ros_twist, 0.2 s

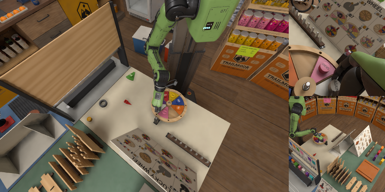R 362 -247 59, 0 1 -100, 95 -32 -1, 24, tips 16 25 124, 24 63 126, 7 64 125, -10 43 56. Base. Camera 689 -299 849, -46 -5 -89, 1 100 -6

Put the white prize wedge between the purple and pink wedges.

twist: {linear: {x: 0.000, y: -0.001, z: 0.007}, angular: {x: 0.00, y: 0.00, z: 0.00}}
gripper: {position: 0.028}
thumb: {thumb_x: 0.000, thumb_y: -0.020, thumb_z: 0.000}
index: {index_x: 0.000, index_y: 0.022, index_z: 0.001}
middle: {middle_x: 0.000, middle_y: 0.022, middle_z: 0.001}
ring: {ring_x: 0.000, ring_y: 0.000, ring_z: 0.000}
cmd_vel: {linear: {x: 0.000, y: 0.000}, angular: {z: 0.00}}
